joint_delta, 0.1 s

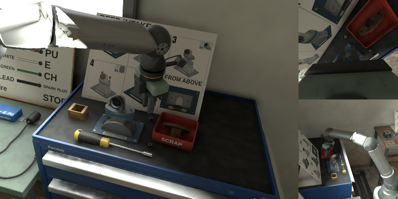R joints 24 26 -23 78 18 71 -4, 502 -352 82, 16 1 -99, -71 -70 -12, 18. Torso joints 431. Camera -94 -447 522, 81 13 -57, 23 -97 11

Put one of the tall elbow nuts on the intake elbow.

R519560541414451557321500
